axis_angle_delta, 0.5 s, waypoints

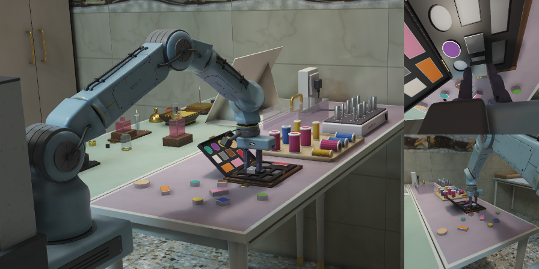R 697 -127 845, 0 0 -100, 0 -100 0, 26. Camera -925 -1009 1375, 82 52 -23, 53 -85 -5

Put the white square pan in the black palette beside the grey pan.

position: 0.0 -0.1 -1.5; gripper: 2.1
